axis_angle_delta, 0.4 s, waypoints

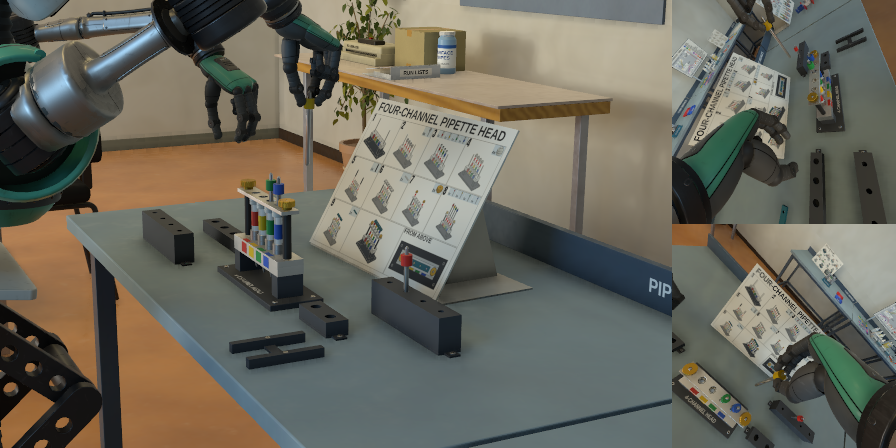R 521 -45 315, 1 0 -100, 98 21 1, 9, tips 15 34 124, 24 57 126, 6 59 126, -10 41 61, -22 40 55. L 489 220 220, 0 0 -100, -49 87 0, 37, tips 15 -21 124, 24 -73 125, 6 -73 125, -10 -40 66, -21 -39 60. Base. Camera -206 -1621 548, 43 87 -24, 90 -44 0

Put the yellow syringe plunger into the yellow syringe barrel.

right position: -5.0 5.7 -2.3; rotation: 0.07 -0.12 0.99 0.4; gripper: 0.0; thumb: 0.1 0.5 -0.1; index: -0.1 -0.3 -0.1; middle: 0.0 -0.3 -0.1; ring: 0.0 0.0 0.0; little: 0.0 0.0 0.0
left position: 0.0 0.0 0.0; rotation: 0.06 0.07 -1.00 0.5; gripper: 3.7; thumb: 0.0 0.0 0.0; index: 0.0 0.0 0.0; middle: -0.1 0.0 0.0; ring: 0.0 0.0 -0.1; little: 0.0 0.0 0.0
base: 0.0 0.0 0.0
